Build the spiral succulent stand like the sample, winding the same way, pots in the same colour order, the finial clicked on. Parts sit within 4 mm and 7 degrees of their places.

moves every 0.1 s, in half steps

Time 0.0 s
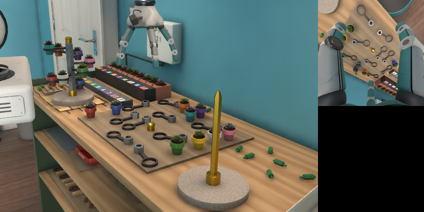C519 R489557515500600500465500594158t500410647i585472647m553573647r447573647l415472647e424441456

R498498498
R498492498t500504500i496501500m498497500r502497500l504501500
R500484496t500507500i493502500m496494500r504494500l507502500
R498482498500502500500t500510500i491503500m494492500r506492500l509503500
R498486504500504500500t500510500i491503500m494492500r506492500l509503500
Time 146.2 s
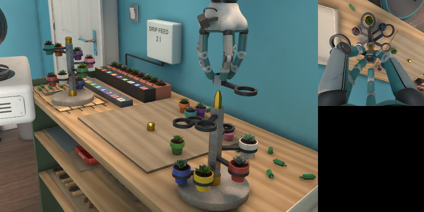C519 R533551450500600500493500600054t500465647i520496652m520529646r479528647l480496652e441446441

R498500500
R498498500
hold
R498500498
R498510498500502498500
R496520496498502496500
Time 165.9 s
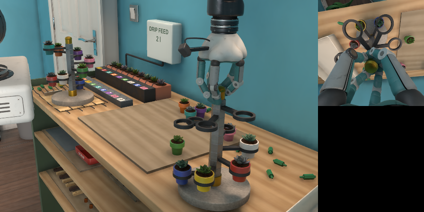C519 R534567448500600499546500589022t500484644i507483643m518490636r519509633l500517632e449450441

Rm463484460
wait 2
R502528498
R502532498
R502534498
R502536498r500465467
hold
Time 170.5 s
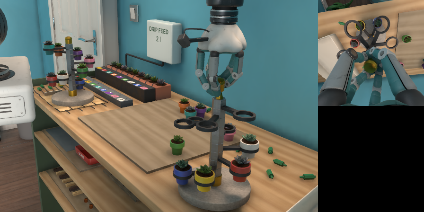C519 R534562449500600500546500589022t500484644i507482643m518489636r519508633l500517633e446448441

R500502498
R500504496t500535469r500466468
R502504496i461528450
R500504496
R500506498
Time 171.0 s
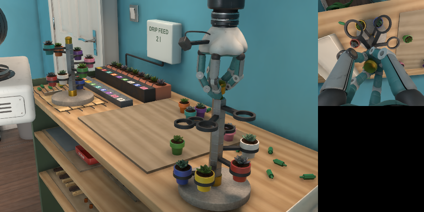C519 R534563448500600500546500589022t500484644i507482643m518489636r519508633l500517633e447449441

R498506498
R498506498
R498506498
R498506498l532483469
R498506498
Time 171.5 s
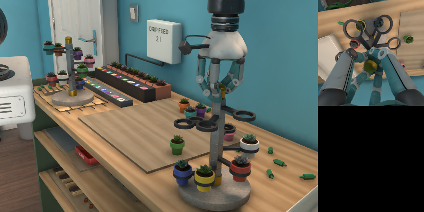C519 R534565448500600500546500589022t500484644i507482643m518489636r519508633l500517633e448449441

hold
R498500500
hold
hold
hold
R498500498t500518488i476522478m474496485r492481491l514485492
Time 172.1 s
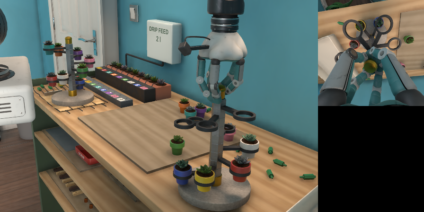C519 R534566448500600500546500589022t500484644i507482643m518489636r519508633l500517633e448449441

Rt500497501i502506501m496512505r485504508l490489508
Rt500497501i505505502m499515507r484506509l488488509
Rt500497501i505505502r485505508
Rt500498500i503505500m499509503l496489504
Rm498507502r491500503
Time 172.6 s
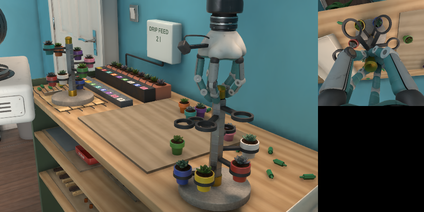C519 R534565449500600500546500589024t500479646i514484646m520500642r509517640l487514639e448449441

Rt500495499i505503499m499510502r488503503l495489503
Rt500490501i511504501m498519504r477506506l487485506
R500504492t500488501i515504501m502523503r471511507l481477507
Rt500493501i512503501m501521502r472514507l481479505
Rt500498500i505501500m500508501r480508502l493491502
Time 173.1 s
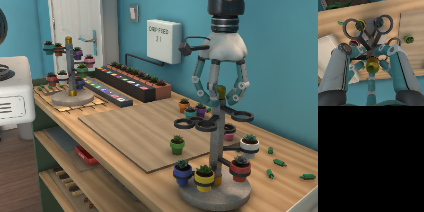C519 R534566448500600500546500589048t500467647i529490646m519525646r482527646l470491646e448450441

Rt500501500m499500501r497500501l500499501
Rt500502500r505496500l504503500
hold
hold
R498496498
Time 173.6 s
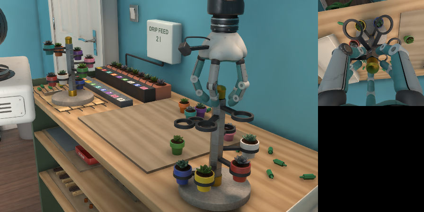C519 R534566448500600500546500589047t500469647i530490646m518525647r481526647l470490647e448449441

Rr501499500
R498496500
R498496500
hold
R498494498
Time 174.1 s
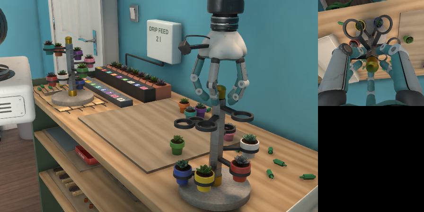C519 R534565448500600500546500589046t500469647i530490646m518525647r482525647l471490647e447449441

R496492500
R496490500
R496488500
R496488500
R498488498
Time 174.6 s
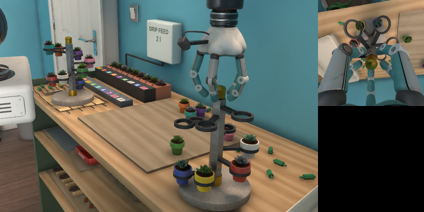C519 R534563449500600500546500589046t500469647i530490646m518525647r482525647l471490647e446448441

R498490498
hold
hold
hold
Rt500503500i498501501m498497500r502497500l503501500
Rt500507500i495502501m496494500r504494500l507502500
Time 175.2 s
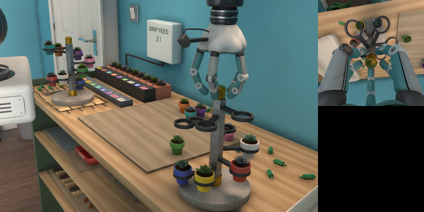C519 R534562449500600500546500589043t500470647i529490647m517524647r483524647l472491647e446448441

Rt500510500i492503500m494492500r506492500l509503500
Rt500511500i489504500m493491500r507491500l511504500
Rt500511500i489504500m493490500r507491500l511504500
Rt500505500m496495500r504495500l506502500
Rt500500499i494502499m499499498r500500498l501500498
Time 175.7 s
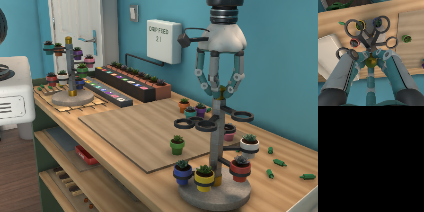C519 R534562449500600500546500589023t500481648i518494648m512516649r488516649l481494649e446448441

Rt500514492i483505489m487483488r512483488l519506488
Rt500525485i470510477m479471476r521472476l533511476
Rt500532476i460513463m473464462r527464462l543514462
Rm473464462r527464462l543513462
Rm473465461
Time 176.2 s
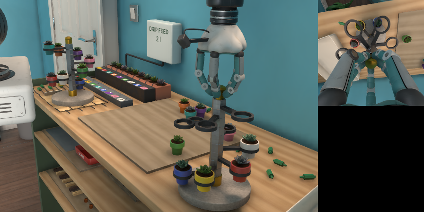C519 R534562449500600500546500589019t500484646i516495646m512514647r489515647l483496646e446448441

Rm472465461r527464461l543511462
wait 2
R498502498
R498506498
R498510498
R498514498
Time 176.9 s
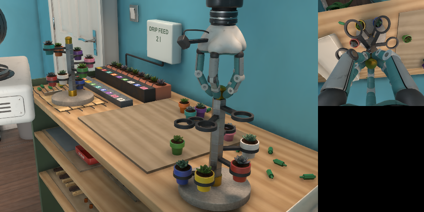C519 R534562449501600500546500589019t500484646i516495646m512514647r489515647l483496646e446448441

R498518498m471466461r526464462l543510462
R498522498
Rt500531477i461513464m473465461l542512462
hold
R498522498
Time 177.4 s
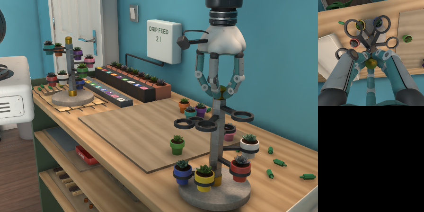C519 R534563449501600500546499589019t500484646i515495646m512514647r488515647l483496646e446448441

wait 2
R498524498
R498526498
R498528498
hold
R498530498
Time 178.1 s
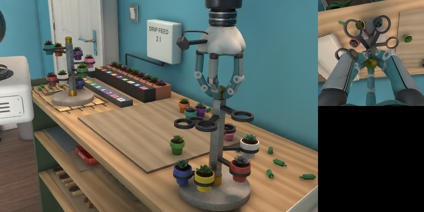C519 R534563449501600500546499589019t500484646i515495646m512513647r489515647l483496646e446448441

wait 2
R498520498
R498512498
R498504498
R498498498
R498496498
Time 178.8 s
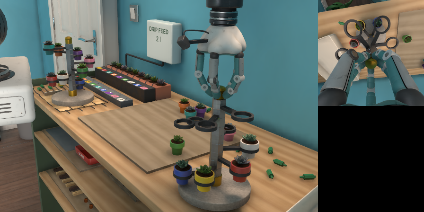C519 R534563449500600500546500589019t500484646i515495646m512513647r489515647l483496646e446448441

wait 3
R498496498
R498494498
hold
hold
R498496498t500517490i477507485m484480484r516479484l525507484
R498498498t500499500i499500500m500499500r500499500l501500500
Ri500500499m500501500r499500500l499500500
Ri500500499
Rt500500499i500500499m500500499r500500499l500500499
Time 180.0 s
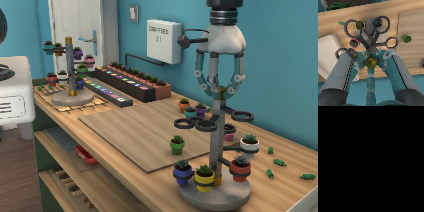C519 R534562449500600500546500589024t500481647i518494647m513515648r487517648l480495647e446448441

Rr500500499l500500499
Rt500496499i504499499m502503499r498503499l496499499
Rt500491500i509497500m504507499r496506499l493497499
R498500498t500491501m504507499r496506500l493496500
R498502498t500495501m502505500r498503500l496497501
Rm500502500
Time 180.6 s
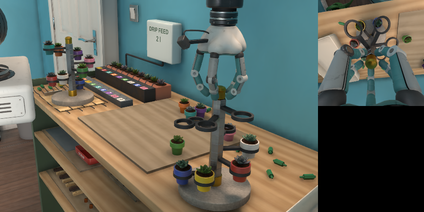C519 R534563449500600500546500589040t500472646i526491646m517522646r483523646l473492646e446448441

hold
hold
R498470498t500496500i503499500m502503500r498503500l497499500
R498442500t500493500i506498500m504505500r496506500l494498500
R496422502500502500500
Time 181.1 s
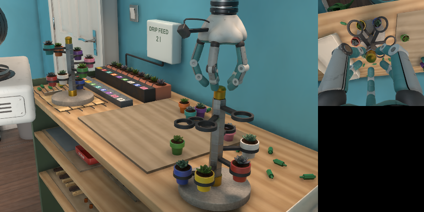C519 R534557449500600500546500589046t500468647i529490646m518525646r482525646l471491647e443447441

R494418508500504500500r498503500
R487442523500504500500
R480478541500504500500
R471524562500508500500
R464562576500512500500
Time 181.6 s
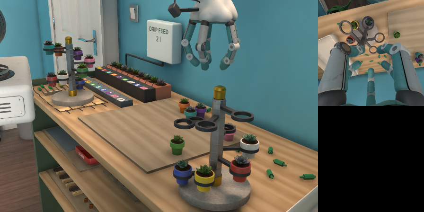C519 R529549460500600499552500586053t500465647i533489647m520528646r480528646l467489647e437444443

R463588582502514502500
R463600582502516500500
R462604578500518500500
R462606576500518500500
R464608576502516500500
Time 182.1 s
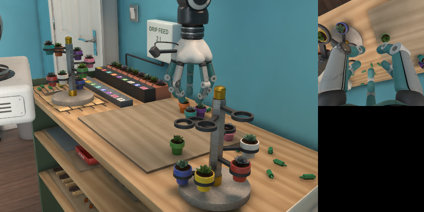C519 R519578483500600499564501576053t500465647i533489647m521528646r480528646l467489647e445449453

R466608572502516498500
R469604562502514500500
R475596550502508500500
R485574527502504500500
R494550506
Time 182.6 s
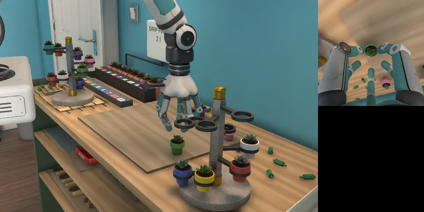C519 R513603496499600499571501570053t500465647i533489647m521528646r480528646l467489647e456460466

R498524498
hold
hold
hold
hold
R502498498
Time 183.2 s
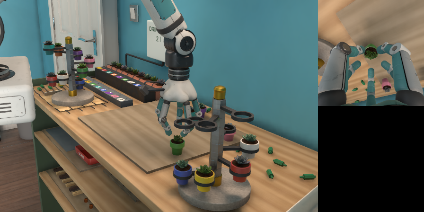C519 R513605496500600500571500570053t500465647i533489647m521528646r480528646l467489647e457462467

R502496496
hold
hold
hold
R500516498
R498532498
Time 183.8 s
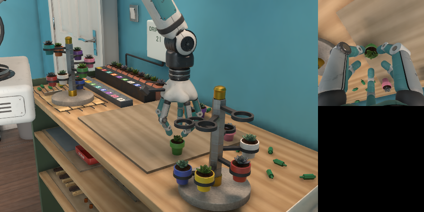C519 R513606496500600500571500570053t500465647i533489647m521528646r480528646l467489647e458463467

R498540498
R498538498
R498532498
R498520498
R500508498
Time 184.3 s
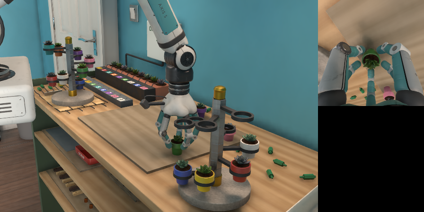C519 R513616496499600500571501570053t500465647i533489647m521528646r480528646l467489647e463469469

hold
R498498496
hold
Rt500502500i499501500m499499500r501499500l503501499
Rt500505500i495502500m497496500r503496500l506502499
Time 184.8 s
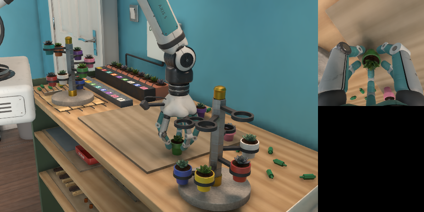C519 R513616496500600500571500570053t500465647i533489647m520528646r480528646l467490647e463469469

Rt500509500i492503500m495494500r505493500l505502500
Rt500505500i495501500r503496500l504501500
Rt500505500i495501500m497496500r503496500l504501500
Rt500500499i500500499m501500500r500500499l505501500
Rt500503499i496501499m498497499r502497499l503501499
Rt500507497i491503496m494492496r505493496l507502496
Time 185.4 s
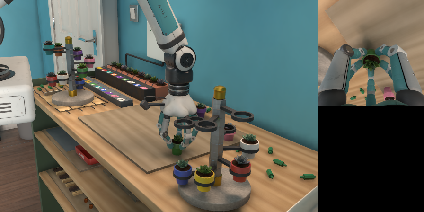C519 R513616496500600500571500570041t500472647i527491647m517524647r483523647l474491647e463469469

R500496498t500510496i486504494m491488494r508489494l511504494
R500478498i488504495m493490495r507490496l510503496
R500452498500502498500t500507497i490503496m494491496r506492497l508503497
R502422496500504498500
R503400490500506500500i491503496
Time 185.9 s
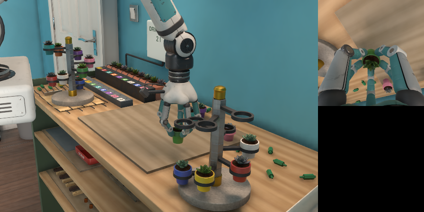C519 R513604496500600500572500569039t500473646i526492646m516523647r483522647l474492646e458463467

R519396477500512500500t500508497i489503496m493490495r507491495l510503496
R534404462500516502500t500509496i488504495m492489494r508490494l511504495
R555422443500520502500t500510496i487504494m492488494r509489494l513504494
R570440428500522500500
R580458419500522500500
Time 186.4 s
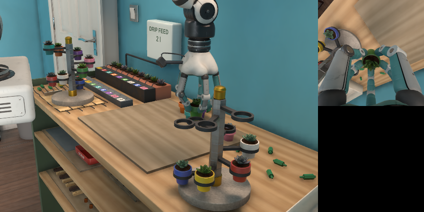C519 R527582482500600500583500555039t500473646i526491646m516523646r484522646l474492646e452455456

R581468417500522500500
R570480426500518500500
R555488441500512498500
R534498462498506498500
R515504481
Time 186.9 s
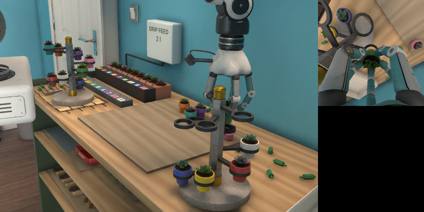C519 R542579467500600500589500545039t500473646i526491646m516523646r484522646l474492646e459459450

R506504492
hold
hold
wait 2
R498498500
R496498500
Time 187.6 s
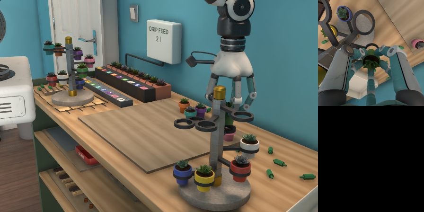C519 R543580466500600500589500545039t500473646i526491646m516523646r484522646l474492646e460459449

R496498500
hold
hold
hold
R500512498502502500500
R500526498504502502500
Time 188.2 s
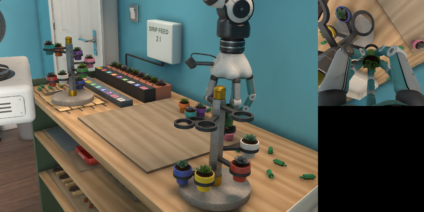C519 R543582467500600500590500544039t500473646i526491646m516523646r484522646l474492646e461460449

R498532498502500502500
R498532498
R496528498
R496518498
R498508498
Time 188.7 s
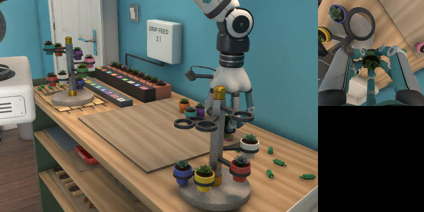C519 R542589467499600501590500545039t500473646i526491646m516523646r484522646l474492646e464463450

R498502498
hold
hold
R498500498t500505498i493502497m495494497r505495497l506502497
R498502498t500499500i499500500m500499500r500499500l501500500
Ri501500500m500501500r499500500l499500500
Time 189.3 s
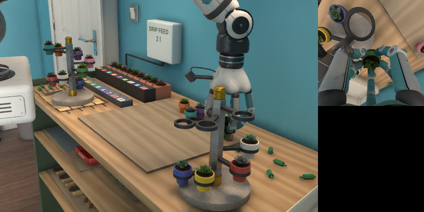C519 R542589467499600501589500545040t500472647i527491647m517523647r484523646l474492646e465463450

Rt500499500r499500500
Rt500499500i501500500m500500499r500501500l499500500
Rt500499500m501501500r500501500l499499500
Rt500495500i504498500m503504500r497504500l495498500
R498486498t500495500i505498500m504505500r496505500l494498500
